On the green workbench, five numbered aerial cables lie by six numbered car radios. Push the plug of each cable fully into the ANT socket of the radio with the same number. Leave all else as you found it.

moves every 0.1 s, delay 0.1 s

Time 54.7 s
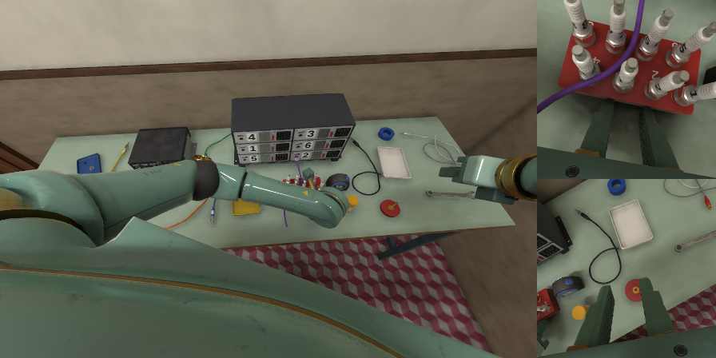C559 R602591310513582556597500476028e631558219 L531650324495587550600501508027e464588306

L499500510
L499500511500500499500
L498500512
L498499511e499494506
L499499510
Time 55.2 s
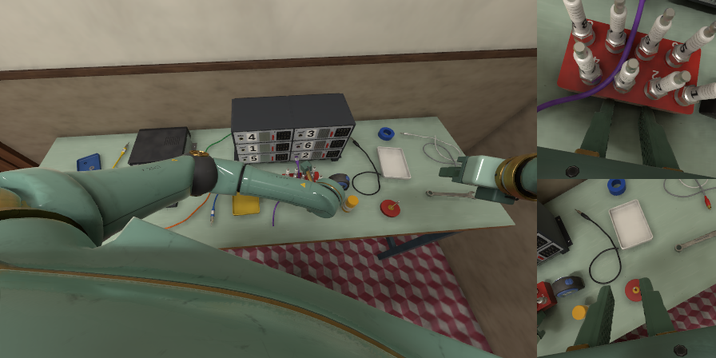C559 R602591310513582556597500476028e631558219 L531651330496587549600500508027e463586307

L500500508
L499500506
hold
hold
hold
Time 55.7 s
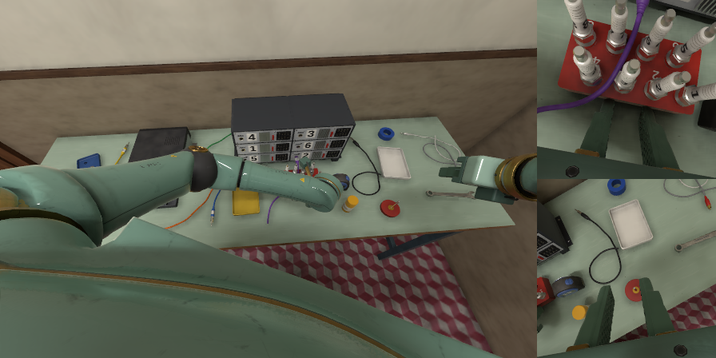C559 R602591310513582556597500476028e631558219 L530651333496587550600500508027e463585309

L500495498
L500488494
L501475491
L501463489e497494506
L500452490e499491509
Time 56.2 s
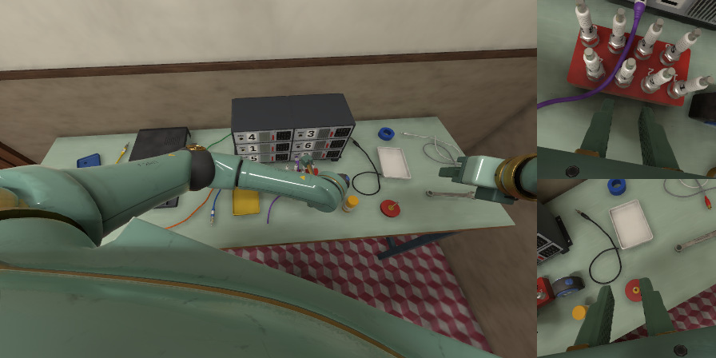C559 R602591310513582556597500476028e631558219 L531643330496587550600499508027e462584309

L499446492e500489509
L494447496500502501500
L485453502501504501500
L470465512501507500500
L458475520502510500500
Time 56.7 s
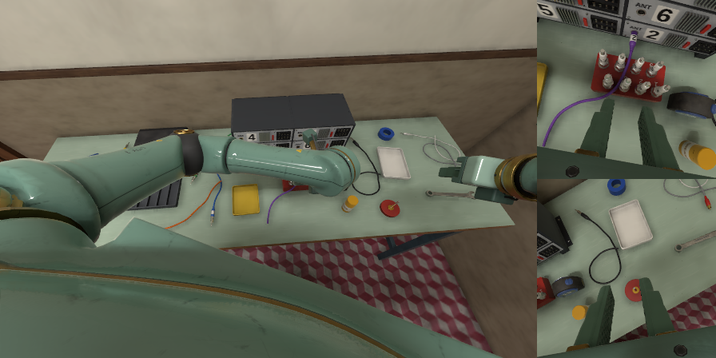C559 R602591310513582556597500476028e631559219 L526617328499586550600499504027e458579315

L451481524502511500500
L450482524502512501500
L450482525502512501500
L451482525502512500500
L450482524502511500500
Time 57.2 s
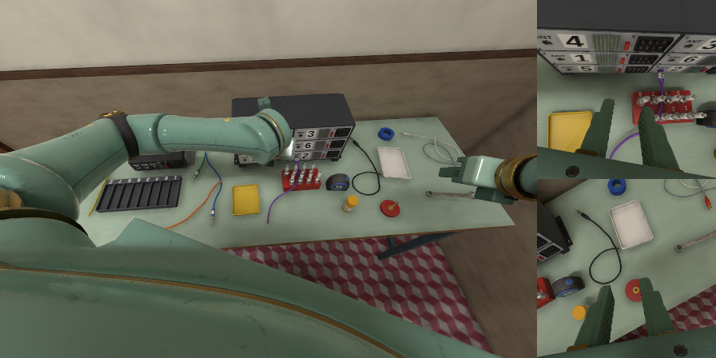C559 R602591310513582556597500477028e631558219 L501607341510585552598499482027e428572320

L450482524502511500500
L451482524502512500500
L453483523502512500500
L461485519502510500500
L472489513502507500500
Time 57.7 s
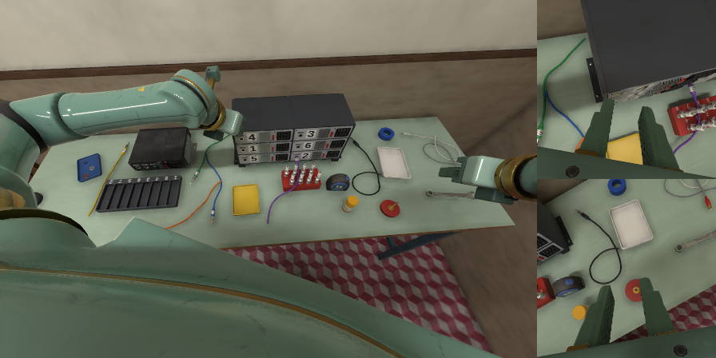C559 R602591310513582556597500477028e631558218 L475598353521583552592500462027e395557310

L486494507
L496498503500501500500
hold
hold
hold
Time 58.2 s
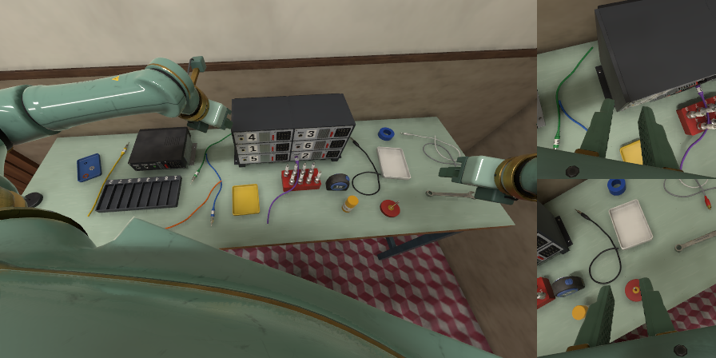C559 R602591310513582556597500476028e631558219 L470596356524582551590500457027e388552305

B500502505
B501506513
B501511523
B502516533
B502521542
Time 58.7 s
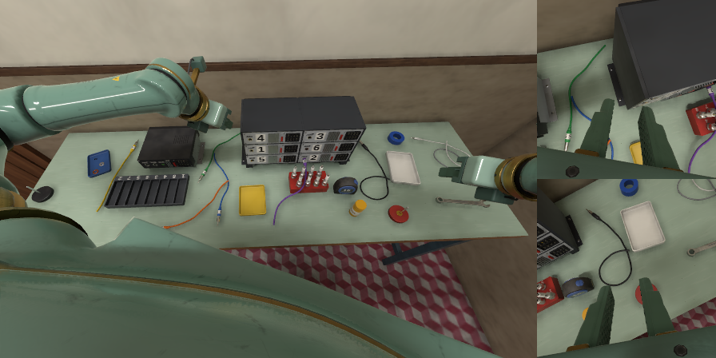C559 R602591310513582556597501477028e632558217 L470596356524582552590501457027e389552306

B502525550
B502528558
B502531565
B502534570
B502537575
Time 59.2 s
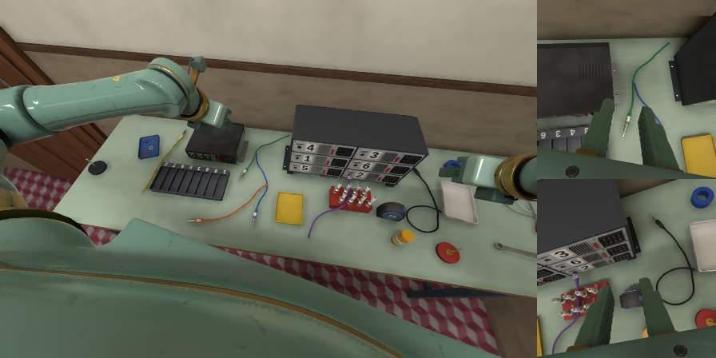C559 R602591310513582556597500476028e633558214 L470596356524582551590501457027e392552307

B502539579
B502540582
L499499499 B502540583
B502540582
B502540582
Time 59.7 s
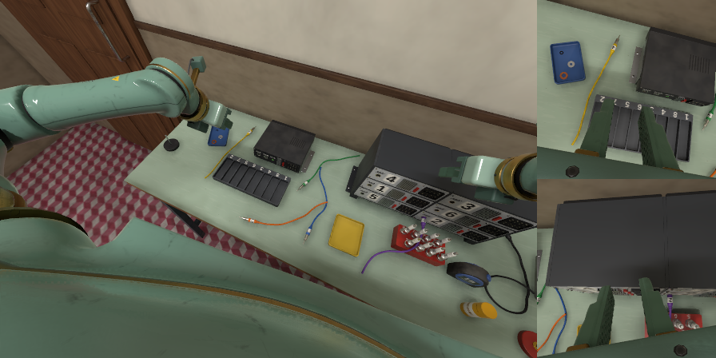C559 R602591310513582556597500476028e633559213 L470596356524582551590500457027e392552307

B502539579
B502537576
B502535571
B502532565
B502529559
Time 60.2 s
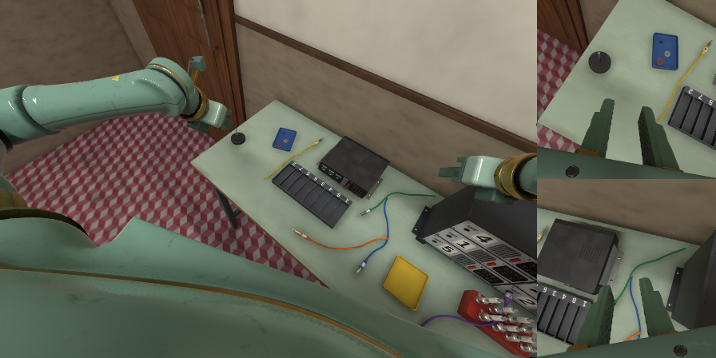C559 R602591310513582556597500476028e633559214 L470596356524582551590500457027e392552307

B502525552
B502521543
B502516534
B501512524
B501507515
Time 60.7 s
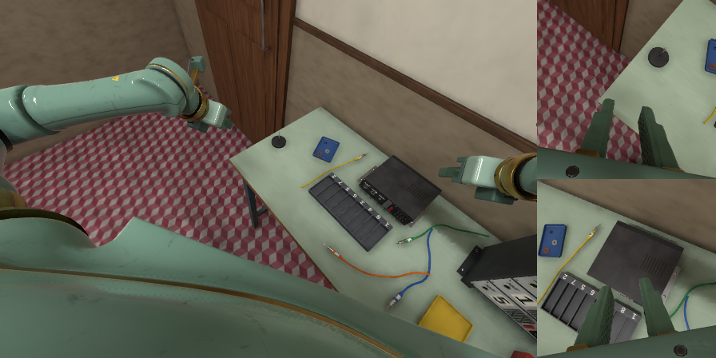C559 R602591310513582556597500476028e632559217 L470596356524582551590500457027e390552306

hold
hold
hold
hold
hold
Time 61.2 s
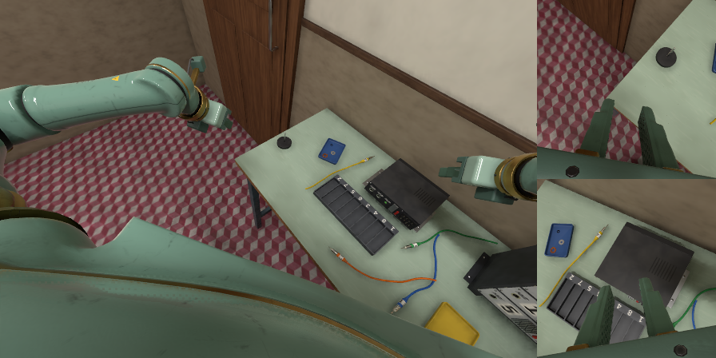C559 R602591310513582556597500476028e631559219 L470596356524582551590500457027e388552305

R501500498500495500500
R503500494500489500500
R505500489500481499500
R506501485499474499500
R507501484499470499500
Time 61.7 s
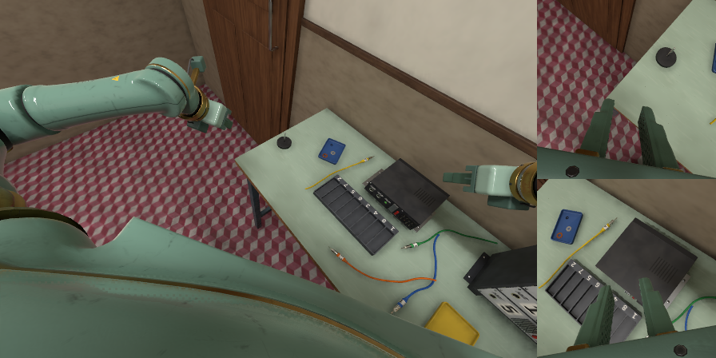C559 R603591307502582557600499497028e633555213 L470596356524582551590500457027e388552305

R508501483499469500500
R508500482500468500500
R509500481500468499500
R509501481500467499500
R509501480500467499500
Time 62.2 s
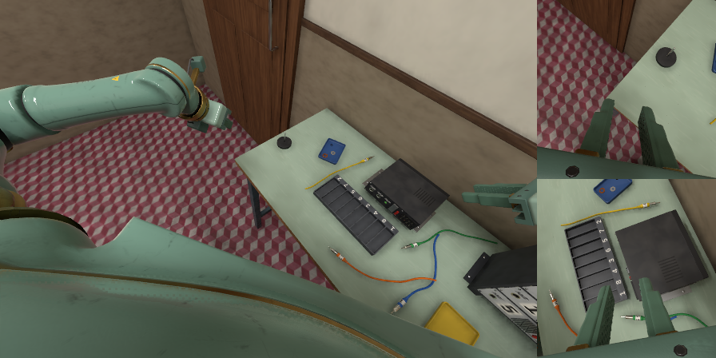C559 R608592298473583548586498552028e634543201 L470596356524582551590500457027e388552305

R509501480500467499500
R509502480499467499500
R509502479499467499500
R510502479499467499500
R510504479499468498500
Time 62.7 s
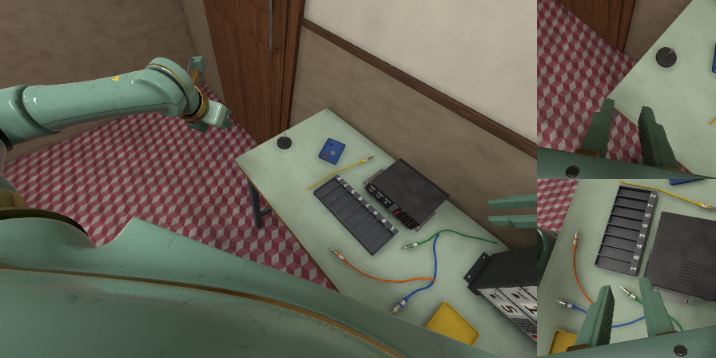C559 R613593287452584524541498591028e634543201 L470596356524582551590500457027e388552305

R509509481499470498500
R507523485499475499500
R505537490499480499500
R502551494499484499500
R500558497499488499500
